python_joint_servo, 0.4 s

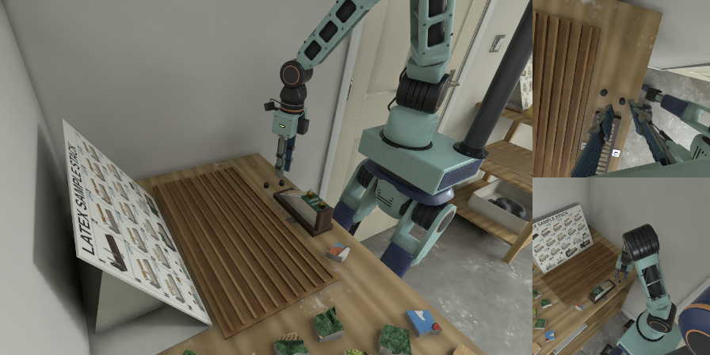R joints -18 29 -49 131 39 34 0, 353 -157 65, 1 -2 -100, -88 -48 0, 34. Torso joints 397. Base. Camera 832 460 533, -47 -69 -55, -85 52 7
arm.servo_j([-0.310, 0.504, -0.854, 2.294, 0.687, 0.589, 0.005])
arm.gripper.move(0.034)
torso.move(0.397)
base.move(0.000, 0.000, 0.000)

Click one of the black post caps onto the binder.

arm.servo_j([-0.242, 0.532, -0.802, 2.283, 0.722, 0.587, -0.060])
